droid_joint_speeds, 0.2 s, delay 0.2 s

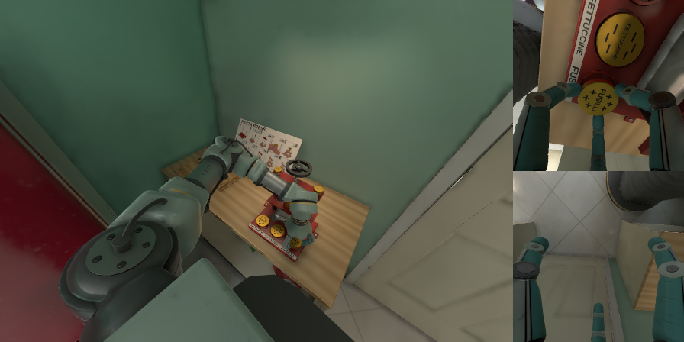R joints 82 59 -67 123 -135 134 126, 399 -289 282, 0 0 -100, 37 93 0, 142, tips 0 -82 147, 71 41 147, -71 41 147. L joints 78 40 -108 110 -135 81 107, 442 190 47, 6 0 -100, 58 81 4, 53, tips 0 34 146, 30 -17 146, -29 -17 146. Torso joints 399. Base. Head 44 39. Camera 88 58 684, 56 53 -64, 69 -72 0

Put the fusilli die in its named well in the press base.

[0.00, 0.00, 0.00, 0.00, 0.00, 0.00, 0.00, 0.00, 0.000, 0.000, 0.000, 0.000, 0.000, 0.000, 0.000, 0.000, 0.000, -0.03, -0.02, -0.03, -0.02, -0.07, -0.02, 0.00, 0.73, 0.000, 0.000, 0.000, 0.000, 0.000, 0.000, 0.000, 0.000, 0.000, 0.000, 0.000, 0.000, 0.00, 0.00, 0.00]
